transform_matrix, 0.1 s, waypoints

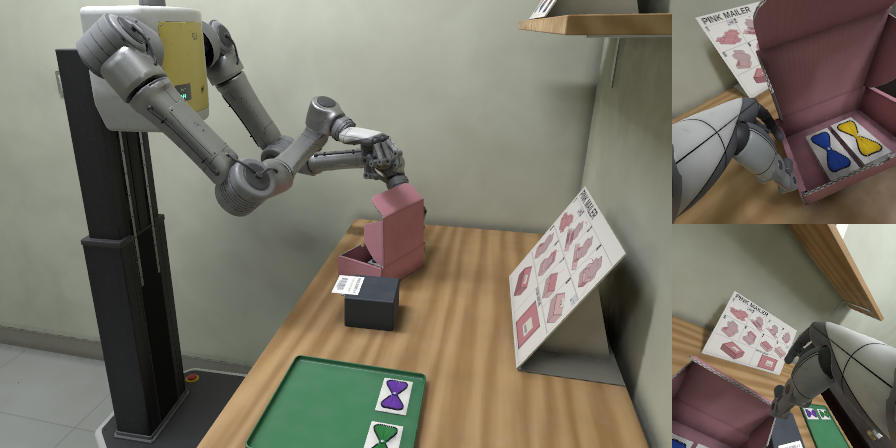R 617 15 1086, 39 -20 -90, 80 -40 44, 24, tips 15 23 122, 17 78 124, 7 47 80, -11 44 71. L 652 163 868, -16 -32 -93, -89 45 0, 18, tips 16 -26 119, 18 -73 120, 7 -47 78, -11 -43 70. Base. Camera 764 -1250 1430, -20 92 -35, 98 21 -1
right matrix: 0.450 0.803 0.391 0.617 0.893 -0.403 -0.200 0.015 -0.003 0.439 -0.898 1.086; gripper: 0.024; thumb: 0.015 0.023 0.122; index: 0.017 0.078 0.124; middle: 0.007 0.047 0.080; ring: -0.011 0.044 0.071
left matrix: -0.423 -0.892 -0.158 0.652 -0.834 0.452 -0.318 0.163 0.355 -0.003 -0.935 0.868; gripper: 0.018; thumb: 0.016 -0.026 0.119; index: 0.018 -0.073 0.120; middle: 0.007 -0.047 0.078; ring: -0.011 -0.043 0.070
base: 0.000 0.000 0.000

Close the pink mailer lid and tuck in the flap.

right matrix: 0.449 0.854 0.264 0.646 0.894 -0.428 -0.134 0.005 -0.001 0.296 -0.955 1.051; ring: -0.011 0.044 0.072
left matrix: -0.421 -0.892 -0.166 0.649 -0.833 0.453 -0.317 0.162 0.358 0.005 -0.934 0.852; gripper: 0.023; thumb: 0.015 -0.024 0.122; index: 0.017 -0.078 0.123; middle: 0.007 -0.047 0.077
base: 0.001 0.000 0.000
